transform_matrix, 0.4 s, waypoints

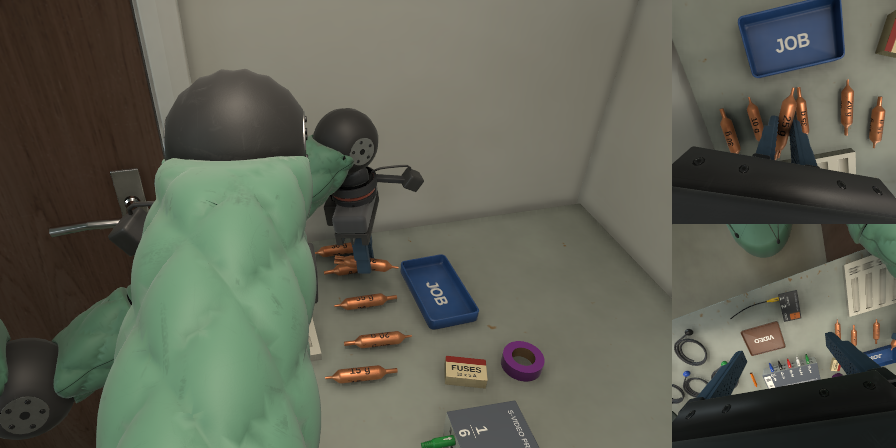R 639 54 270, 0 0 -100, 0 100 0, 110. L 788 400 66, 15 -5 -99, -31 -95 0, 18. Camera 660 -260 653, 10 79 -61, 99 -13 0
right matrix: -1.000 -0.001 -0.001 0.639 -0.001 1.000 -0.001 0.054 0.001 -0.001 -1.000 0.270; gripper: 0.110
left matrix: 0.938 -0.315 0.147 0.788 -0.311 -0.949 -0.049 0.400 0.155 0.000 -0.988 0.066; gripper: 0.018

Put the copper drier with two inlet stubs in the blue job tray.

right matrix: -1.000 -0.001 -0.001 0.639 -0.001 1.000 -0.001 0.055 0.001 -0.001 -1.000 0.270
left matrix: 0.629 -0.771 0.098 0.846 -0.761 -0.636 -0.124 0.388 0.159 0.003 -0.987 0.067; gripper: 0.000
